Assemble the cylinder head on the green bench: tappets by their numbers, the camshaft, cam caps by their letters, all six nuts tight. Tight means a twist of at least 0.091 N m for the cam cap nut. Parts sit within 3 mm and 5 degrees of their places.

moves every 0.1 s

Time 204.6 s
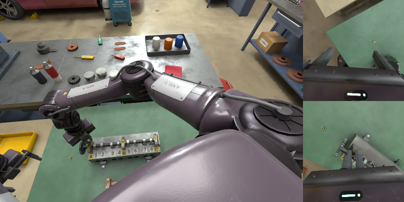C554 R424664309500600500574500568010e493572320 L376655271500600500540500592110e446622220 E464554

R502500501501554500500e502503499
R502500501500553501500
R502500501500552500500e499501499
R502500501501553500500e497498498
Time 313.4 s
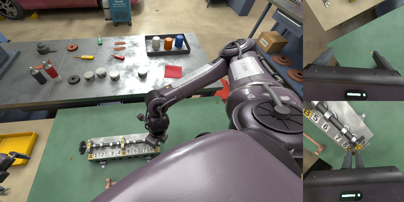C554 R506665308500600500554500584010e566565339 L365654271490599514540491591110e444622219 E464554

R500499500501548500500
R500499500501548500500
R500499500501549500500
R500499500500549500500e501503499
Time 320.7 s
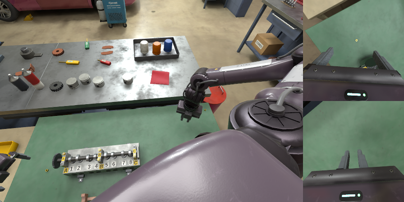C554 R544667340500600500595500470022e600553318 L365654271490598514540491591110e444622219 E464554

R530508523501481500500
R530508523501481500500
R530509523500482500500
R530509522500482500500
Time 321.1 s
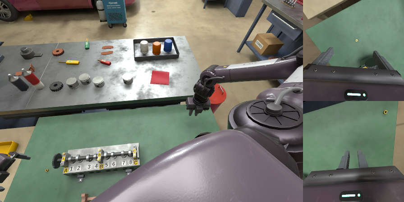C554 R560672353500600500600500502022e602552316 L365654271490598514540491591110e444622219 E464554

R530510523501482500500
R530510523501482500500
R530510522500481500500
R530510523500481500500
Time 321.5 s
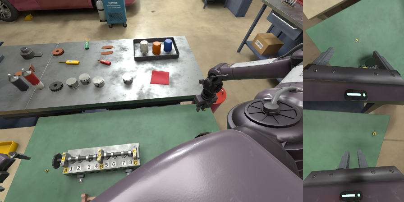C554 R573676364500600500595500530022e600554317 L365654271490598514540491591110e444622219 E464554

R530511523500482500500
R529512522501482500500
R527514520501483500500e486510515
R524517517500486499500
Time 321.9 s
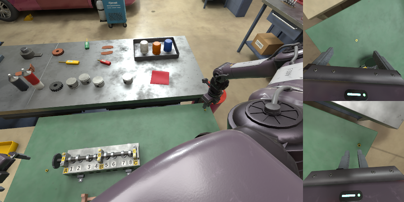C554 R586683374500600500584500554022e595557322 L365654271490598514540491591110e444622219 E464554

R514517512501491499500
R506517503
R501510499
hold
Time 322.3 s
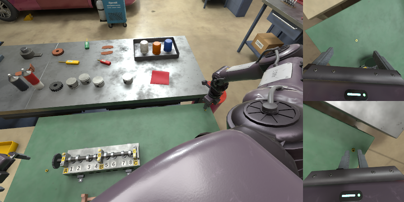C554 R588689376500600500581500558022e590562325 L365654271490598514540491591110e444622219 E464554

hold
hold
hold
hold
R500506499
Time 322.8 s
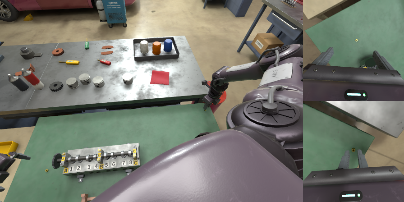C554 R588690376500600500581499558022e591562325 L365654271490598514540491591110e444622219 E464554

R501513498
R501515497
R500514498500501501500
R500508499
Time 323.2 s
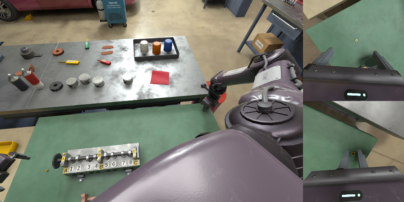C554 R589696375500600500582500558022e587567327 L365654271490598514540491591110e444622219 E464554

hold
R500498498
R500498498500500500478
hold
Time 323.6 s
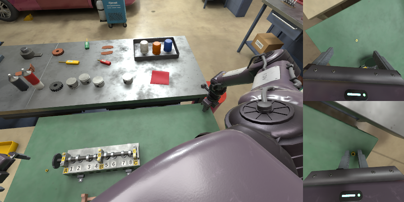C554 R589696375500600500582500557022e587567327 L365654271490598514540491591110e444622219 E464554

hold
R500499499
hold
hold
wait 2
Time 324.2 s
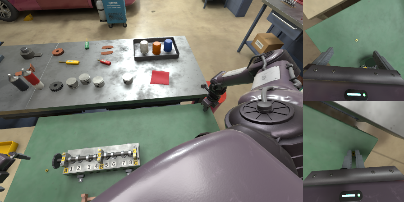C554 R589696375500600500582500557010e587567327 L365654271490598514540491591110e444622219 E464554

R497492497500498500500
R493485494500496500500
R483480488501491500500
R473480481500486500500
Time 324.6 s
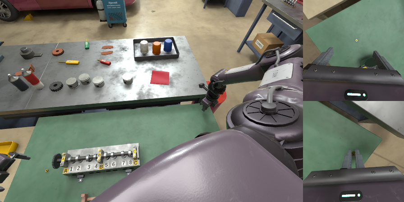C554 R583690372500600500575500566010e591562325 L365654271490598514540491591110e444622219 E464554

R468482478500483500500
R467484478500482500500
R467485478500482500500
R468486478500482500500
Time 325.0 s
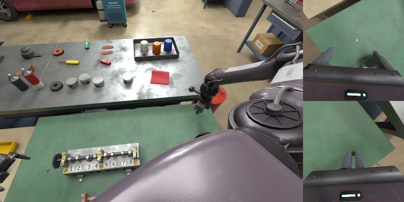C554 R569683362500600500554500584010e596557321 L365654271490598514540491591110e444622219 E464554

R467486478500482500500
R467486477500482500500
R468486477500483500500
R468486478499483500500
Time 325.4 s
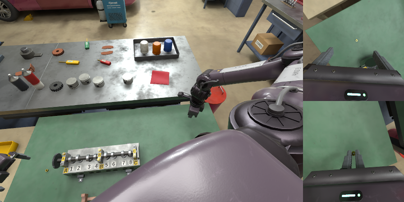C554 R556678354500600501532499595010e598555320 L365654271490598514540491591110e444622219 E464554

R467486478499482500500
R467487478500482500500
R467488478500482500500
R467488477500483500500e488501512
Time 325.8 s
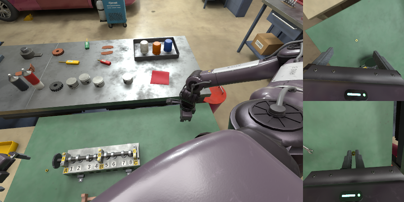C554 R542673344500600500505500600010e596556322 L365654271490598514540491591110e444622219 E464554

R467488477500483500500
R468488478500482500500
R468489477500482500500
R467489478500483500500
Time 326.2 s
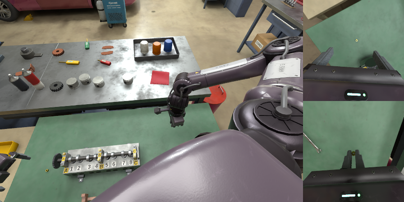C554 R526667333500600500474500597010e589557327 L365654271490598514540491591110e444622219 E464554

R467490478500483500500
R468491477500482500500
R468491478500482500500e468502519
R467490478499482500500e464501519
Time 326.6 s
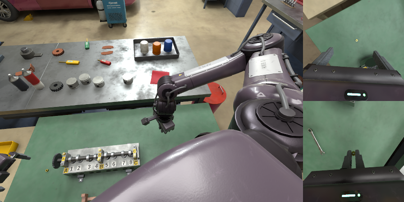C554 R511663323500600500448500586010e578559335 L365654271490598514540491591110e444622219 E464554

R467490478500483500500e462504516
R468491477500483500500
R468492477500482500500
R468492477500482500500
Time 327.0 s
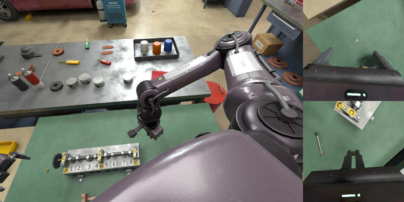C554 R497659313500600500427500568010e561561341 L365654271490598514540491591110e444622219 E464554

R467492478500482500500
R468492479500483500500
R471494480500484500500e458498502
R475498482500486500500e460491501
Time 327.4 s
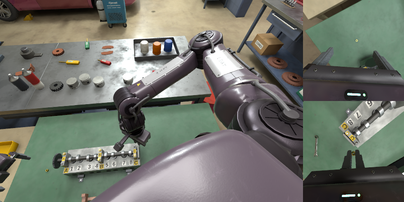C554 R483657304500600500412500547010e542562343 L365654271490598514540491591110e445622219 E464554

R485505489500492500500e473496499
R494511495500497501500e489504498
R500508498500499501500
R502502500
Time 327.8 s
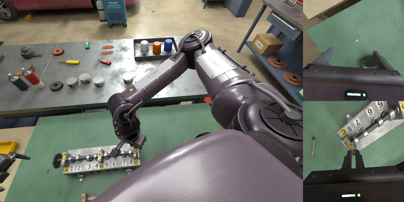C554 R480660302500600500409500542010e534561342 L365654271490598514540491591110e445622219 E464554

R502500500
hold
hold
R500503500
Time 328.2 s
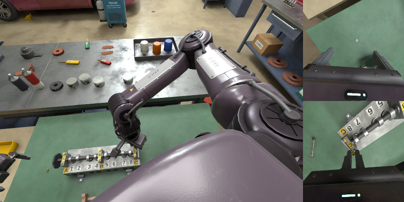C554 R480660302500600500410500543010e535561342 L365654271490598514540491591110e445622219 E464554

R500506501
R500507501
R500507500
R500507499500500500500
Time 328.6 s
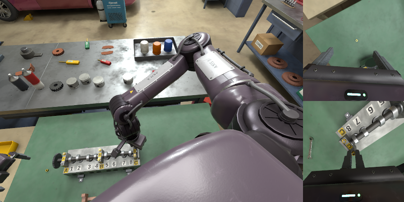C554 R480664303500600500410500543010e534563342 L365654271490598514540491591110e445622219 E464554

R501506499
R501503499
hold
hold
R501502500500523500500
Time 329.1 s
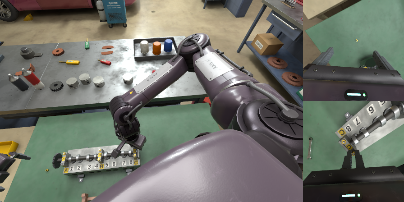C554 R480664303500600500409500542010e534564342 L365654271490598514540491591110e445622219 E464554

R501502500500546500500
R501502500500553500500
R501502499500553500500
R501502499500554500500
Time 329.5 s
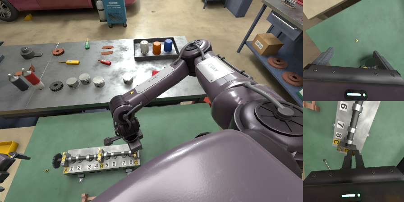C554 R480664303500600500462500593010e536568341 L365654271490598514540491591110e445622219 E464554

R501501499500554500500
R501501499500554500500e502502500
R501501499500554500500e499497501
R501501499500554500500
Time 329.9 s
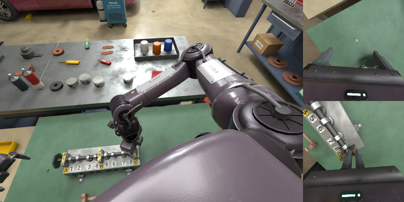C554 R480665303500600500542500591010e537570341 L365654271490598514540491591110e445622219 E464554

R501501499500554500500e499499500
R501501499500554500500
R501501498500554500500e501502500
R501501498500554500500e497497501
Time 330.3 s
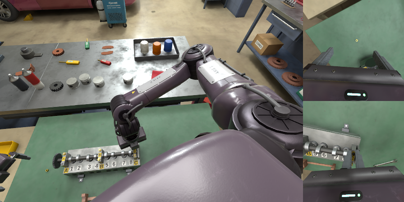C554 R480665303500600500595500530010e538571341 L365654271490599514540491591110e445622219 E464554

R501501498500553500500
R501501498500553500500e499500500
R501501498500554500500e497498500
R500501498500554500500
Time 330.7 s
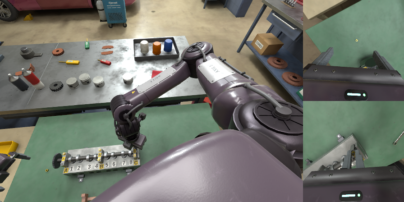C554 R480665303500600500587500451010e537570341 L365654271490598514540491591110e445622219 E464554

R500500499500554500500e499500500
R500500499500554500500e497498500
R500500499500553500500e499502499
R500500499500553500500e498499500
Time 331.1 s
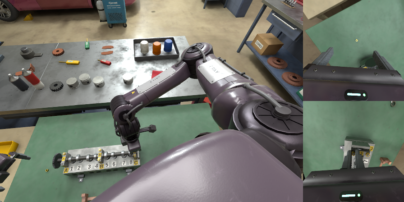C554 R480665303500600500523500403010e538570341 L365654271490598514540491591110e445622219 E464554

R500500499500554500500
R500500499500553500500e503506499
R500500499500552500500
R500500499500546500500
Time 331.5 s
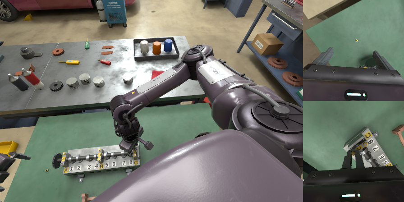C554 R480665303500600500445500416010e538572340 L365654271490598514540491591110e445622219 E464554

R500500500500539500500
R500500499500533501510e509519493
R500500500500520501508e510520492
R500500500500507500500
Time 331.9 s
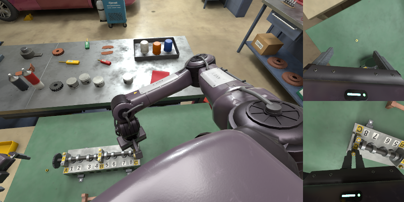C554 R480665303500600500413500451010e542579338 L365654271490598514540491591110e445622219 E464554

hold
hold
hold
R501499499500496500500
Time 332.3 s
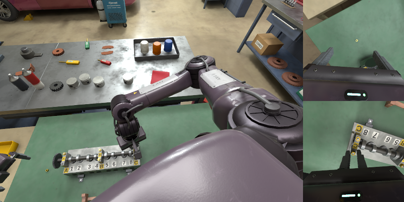C554 R480665303500600500412500452018e542579338 L365654271490599514540491591110e445622219 E464554

R501499498500477500500e491482507
R501499499500456500500e487472510
R501499501500447500500
R501500499500446500500e494488503
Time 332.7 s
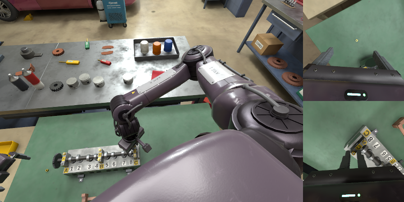C554 R480665303500600500443500418018e538572340 L365654271490598514540491591110e445622219 E464554

R501499498500446500500
R501499499500446500500
R501500500500446500500e494490502
R500499500500446500500
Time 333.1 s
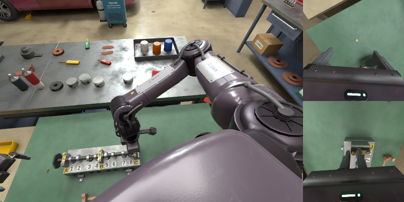C554 R480665303500600500533500405018e535567341 L365654271490598514540491591110e445622219 E464554

R500499499500446500500e493488502
R501500499500446500500
R501500499500446500500
R501499499500446500500
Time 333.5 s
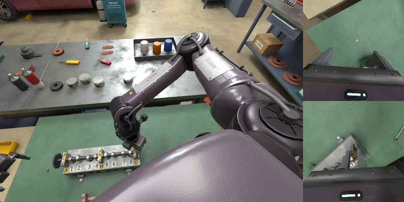C554 R480665303500600500592500461018e533562342 L365654271490598514540491591110e445622219 E464554

R501499500500446500500
R501499500500445500500
R501499499500445500500
R500499499500446500500
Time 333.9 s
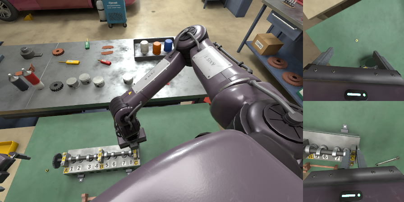C554 R480665303500600500591500542018e530558342 L365654271490598514540491591110e445622219 E464554

R501500499500446500500e490487499
R501500499500446500500
R501499499500446500500
R501499499500446500500
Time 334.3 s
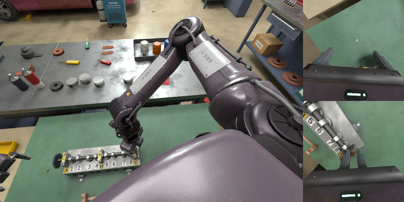C554 R480665303500600500529500596018e526552342 L365654271490598514540491591110e445622219 E464554

R500499500500446500500e497495499
R500500500499446500500
R501500499499446500500e499498500
R501499500500446500500e502502501
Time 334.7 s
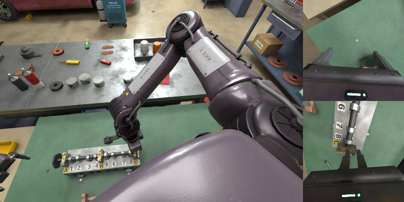C554 R480664303500600500449500586018e524549341 L365654271490598514540491591110e445622219 E464554

R501499500500445500500e501501501
R501500499500445500500e500502501
R501500499500446500500
R501499500500446500500
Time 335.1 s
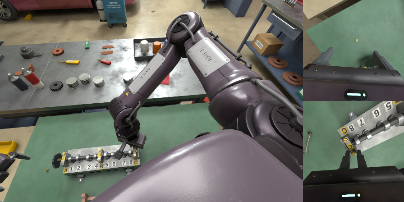C554 R480664303500600500402500519018e524549341 L365654271490599514540491591110e445622219 E464554

R500499500500446500500
R501500498500450500500e483480494
R501499499500469500500
R501499500500489500500
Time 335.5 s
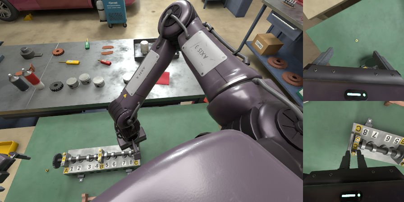C554 R480665303500600500412500453018e518543339 L365654271490598514540491591110e445622219 E464554

R501500500
R501500500500501500483
hold
hold
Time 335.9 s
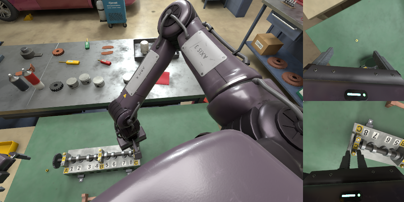C554 R480665303501600500412500452018e518543339 L365654271490599514540491591110e445622219 E464554

hold
hold
hold
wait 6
R502499500500523501500e506505502
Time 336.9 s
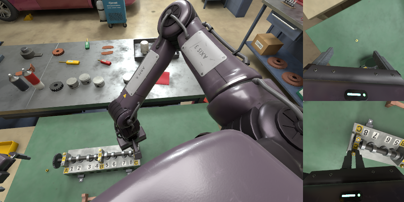C554 R480665303501600500412501452010e518543339 L365654271490598514540491591110e445622219 E464554

R502499500500546501500
R501499499500553500500e517521506
R501499499500554500500
R501499500500554500500
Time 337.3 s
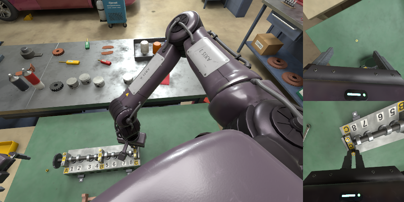C554 R480665303500600500401500516010e525550341 L365654271490598514540491591110e445622219 E464554

R501499500500554500500
R501499500500554500500
R501499500500554500500
R501499500500554500500
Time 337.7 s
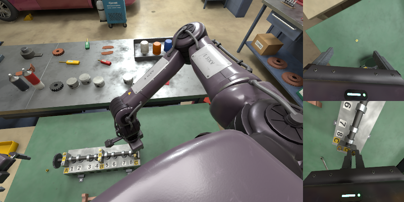C554 R480665303500600500455500589010e530557342 L365654271490598514540491591110e445622219 E464554

R501499500501555500500
R501499500501555500500
R501499500500554500500
R502499500500554500500e505506500
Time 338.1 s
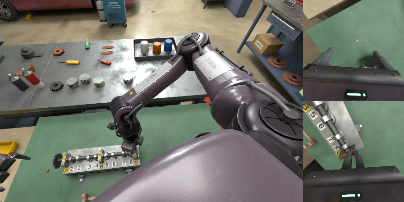C554 R480665303500600500536500593010e534563342 L365654271490598514540491591110e445622219 E464554

R502499500500554500500
R501499500500554500500e503506499
R501499500500554500500
R501499500500554500500
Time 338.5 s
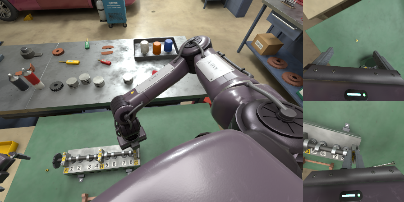C554 R480665303500600500593500536010e536566342 L365654271490598514540491591110e445622219 E464554

R501500500500554500500
R501500500500554500500
R502500500500555499500e502508498
R502500500500554499500e500503499
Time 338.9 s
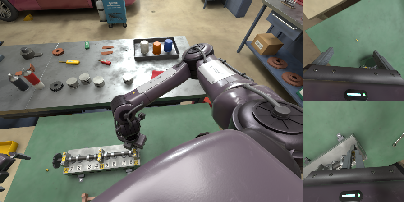C554 R480665303500600500589500454010e538571341 L365654271490598514540491591110e445622219 E464554

R501500500500554500500e498496501
R502500500500554500500e498496501
R502500500500554500500
R501500500500555500500e498499500
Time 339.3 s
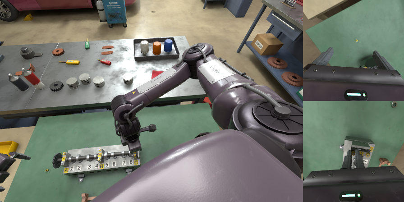C554 R480665303500600500536500407010e539571341 L365654271490598514540491591110e445622219 E464554

R501500500500555500500
R501500500500554500500e501504499
R501500500500553500500
R502500500500553500500
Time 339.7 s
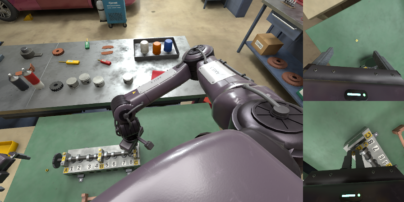C554 R480665303500600500446500416010e539572340 L365654271490598514540491591110e445622219 E464554

R501500499500550500510e507518494
R501500500500532500508e507518493
R501500500500511500500
hold
